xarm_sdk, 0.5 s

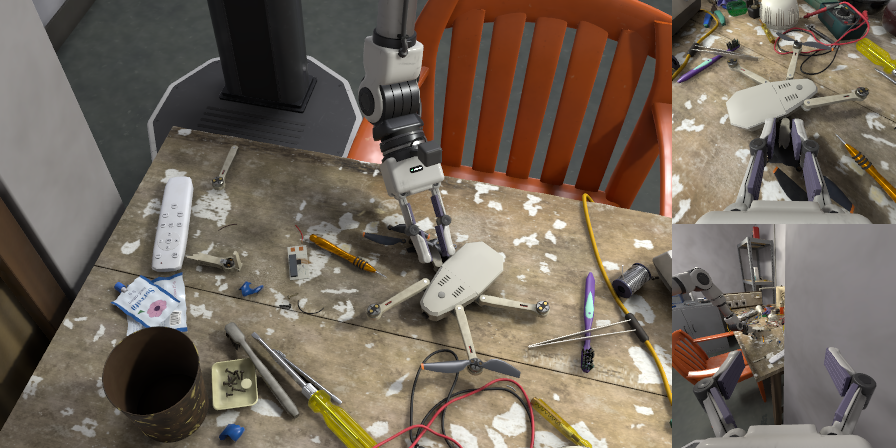R 474 -204 389, 52 85 -7, 85 -52 5, 96. L 657 573 27, 68 47 -56, 56 -83 0, 21. Camera 1229 630 852, -56 -19 -80, -27 96 -4
right.set_servo_cartesian([474.4, -204.3, 388.7, 146.4, -85.1, 92.1])
right.set_gripper_position(850)
left.set_servo_cartesian([657.3, 573.0, 27.4, 180.0, -55.9, 34.4])
left.set_gripper_position(184)

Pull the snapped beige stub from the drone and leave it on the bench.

right.set_servo_cartesian([474.8, -204.3, 388.6, 146.0, -85.2, 92.5])
left.set_servo_cartesian([658.1, 573.9, 28.4, 179.9, -53.1, 34.4])
left.set_gripper_position(4)
